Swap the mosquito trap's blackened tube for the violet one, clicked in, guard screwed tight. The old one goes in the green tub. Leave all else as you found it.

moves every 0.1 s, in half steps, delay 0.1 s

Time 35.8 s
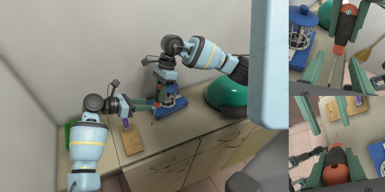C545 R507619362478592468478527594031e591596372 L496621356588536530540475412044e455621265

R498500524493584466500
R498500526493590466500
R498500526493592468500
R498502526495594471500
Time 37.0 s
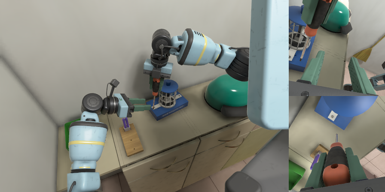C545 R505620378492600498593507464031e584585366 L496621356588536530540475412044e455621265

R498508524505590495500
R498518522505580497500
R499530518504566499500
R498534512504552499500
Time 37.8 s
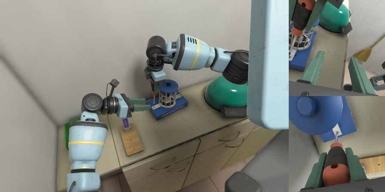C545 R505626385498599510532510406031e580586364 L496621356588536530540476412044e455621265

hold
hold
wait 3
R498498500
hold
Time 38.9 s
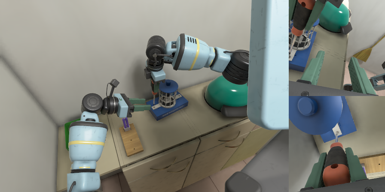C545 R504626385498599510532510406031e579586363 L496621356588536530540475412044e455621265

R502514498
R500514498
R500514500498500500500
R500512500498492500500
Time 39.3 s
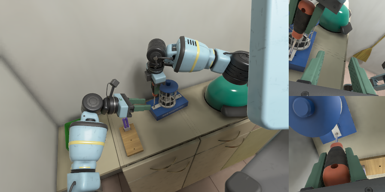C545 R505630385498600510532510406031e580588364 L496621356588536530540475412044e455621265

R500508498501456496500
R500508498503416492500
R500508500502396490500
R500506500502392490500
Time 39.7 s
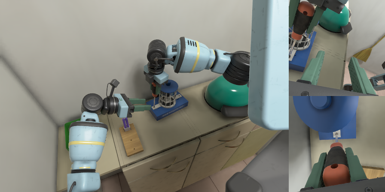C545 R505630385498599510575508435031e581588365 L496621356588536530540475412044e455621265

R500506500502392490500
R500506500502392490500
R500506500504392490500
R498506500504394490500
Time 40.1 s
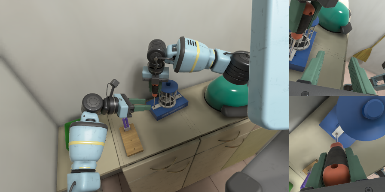C545 R505630385498599510599501510031e581587365 L496621356588536530540475412044e455621265

R498506500502394490500
R498506500502392490500
R500506500502390490500
R500506500501392492500
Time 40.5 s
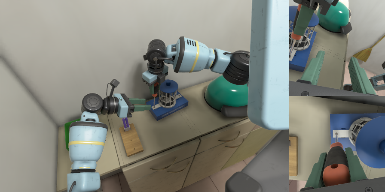C545 R505630385499599510561493579031e580587364 L496621356588536530540475412044e455621265

R500504500501394492500
R498502500502392490500
R498502498502392490500
R498502498504392490500
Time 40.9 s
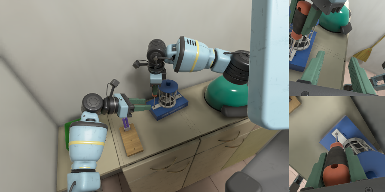C545 R505630386499600510494490599031e580587364 L496621356588536530540475412044e455621265

R498502498502392490500
R498502498502392490500
R498502498501394492500
R498502498501394492500
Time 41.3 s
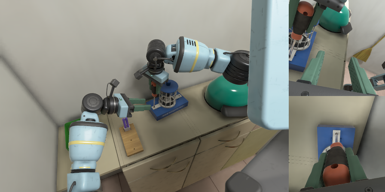C545 R505630385499599511423492563031e580587364 L496621356588536530540476412044e455621265

R498502498502392490500
R498502498502392490500
R498502498501394492500
R498502498501394492500
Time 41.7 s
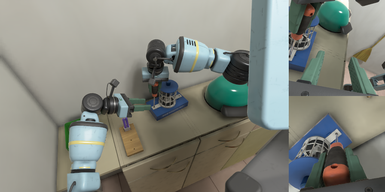C545 R505630385499599510402501478031e580587364 L496621356588536530540476412044e455621265

R498502498502392490500
R498502498501400492500
R500498498499444496500
R500492500498494500500
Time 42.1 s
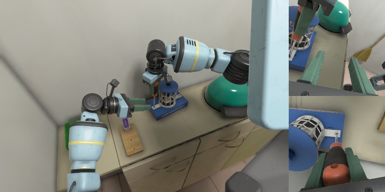C545 R505630385498599510436507424031e580586364 L496621356588536530540475412044e455621265

R500492500497544504500
R500494500497584508500
R502498500496602510500
R502500500496608510500
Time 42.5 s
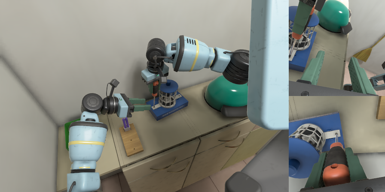C545 R505629385498600509406502466031e580586364 L496621356588536530540476412044e455621265

R500500502496612510500
R500500500496612510500
R500498500496612510500
R500498500496612510500
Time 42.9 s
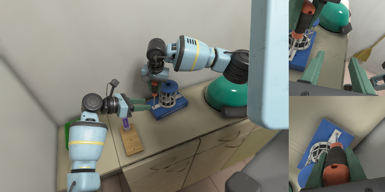C545 R505629385498600509413494549031e580586364 L496621356588536530540476412044e455621265

R500498500496612510500
R500500500496612510500
R500500500496612510500
R500500498496612510500
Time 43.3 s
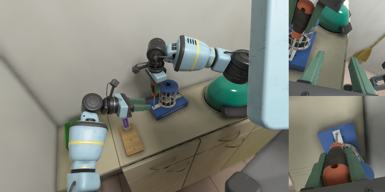C545 R505629385498600509480491598031e580586364 L496621356588536530540475412044e455621265

R500500500497612508500
R500500500497612508500
R500498498496612510500
R502498500496612510500
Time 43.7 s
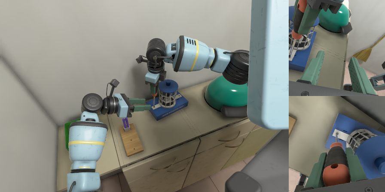C545 R505629385499600509552493585031e580586364 L496621356588536530540475412044e455621265

R502500500496612510500
R500500498496614510500
R500498500496614510500
R500498500496612510500
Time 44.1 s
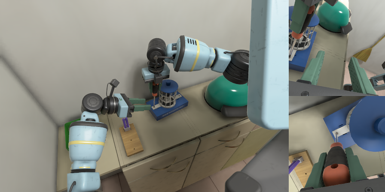C545 R505629385498600509599500516031e581587364 L496621356588536530540475412044e455621265

R500500500496610510500
R500502500497604508500
R500504500497566504500
R500508498500516502500
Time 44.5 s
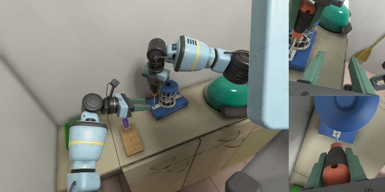C545 R505629385499600509580507440031e580587364 L496621356588536530540475412044e455621265

R500506498503456496500
R500504500501410492500
R500502500502390490500
R500502500502388490500
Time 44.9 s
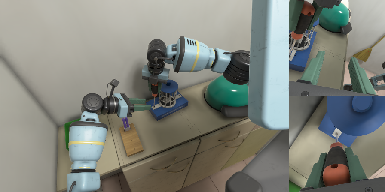C545 R505630385498600510598504480031e581587364 L496621356588536530540476412044e455621265

R500502500504388490500
R500502500504388490500
R500502500502388490500
R500502500502388490500
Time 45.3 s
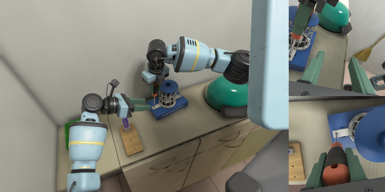C545 R505630385498600510572494569031e580587364 L496621356588536530540475412044e455621265

R498502500504388490500
R498502500502388490500
R500502500502388490500
R500502498501388492500
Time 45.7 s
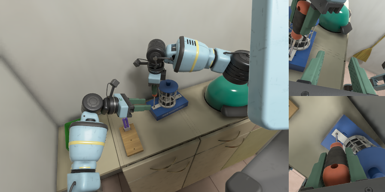C545 R505630385499600510506490599031e580587364 L496621356588536530540475412044e455621265

R500502498502388490500
R498502498502388490500
R498502498502388490500
R498502498502388490500
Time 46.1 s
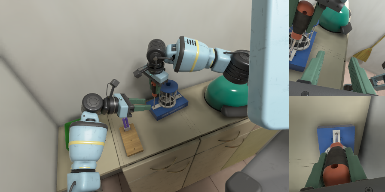C545 R505630385498599510429492570031e580586364 L496621356588536530540475412044e455621265

R498502498502386490500
R498502498502388490500
R498502498502388490500
R498502498502388490500
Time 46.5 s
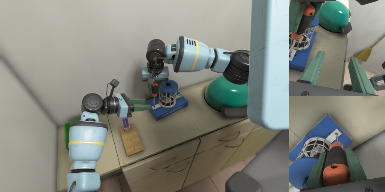C545 R504630385499599510400500492031e580586364 L496621356588536530540475412044e455621265

R498502498502388490500
R500502498501396492500
R500502498499436496500
R500502498498476498500
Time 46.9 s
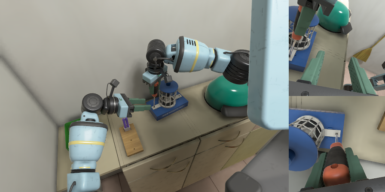C545 R505630385498599510437507423031e580586364 L496621356588536530540475412044e455621265

R498502498
hold
hold
R500498500498506502500
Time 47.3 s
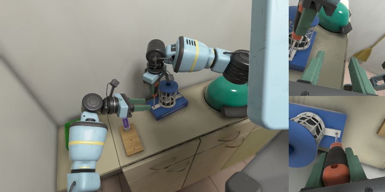C545 R504630385499599510439508421031e580586364 L496621356588536530540475412044e455621265

R502494500497518504500
R502492500497550506500
R500494500497584508500
R500498500497602508500
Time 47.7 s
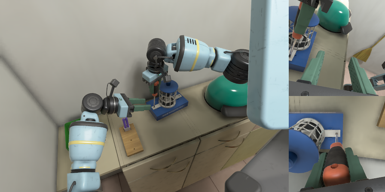C545 R505629385498600510414503449031e580586364 L496621356588536530540476412044e455621265

R500500500496608510500
R500500500496612510500
R500498502496610510500
R500498500496610510500
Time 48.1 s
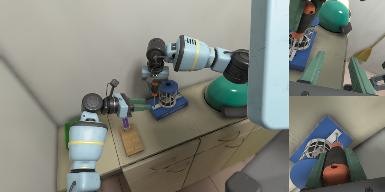C545 R505629385499600509402497519031e580586364 L496621356588536530540476412044e455621265

R500498500496612510500
R502500500496614510500
R500500500496612510500
R500500500496612510500
